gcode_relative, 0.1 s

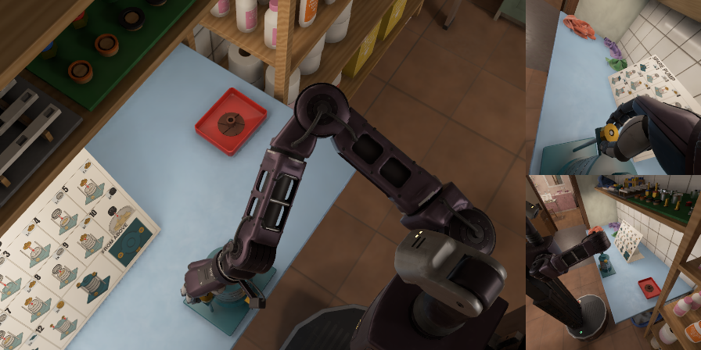R 392 131 168, 0 -1 -100, 67 74 -1, 21, tips 13 23 104, 20 57 105, 6 56 105, -8 34 48, -18 35 43. Base. Camera 160 277 1305, 24 -33 -91, -81 -59 1

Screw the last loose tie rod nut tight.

G91 G1 X-0.1 Y-0.3 Z-0.6 A-0.1 B0.3 C-11.0 S6.4
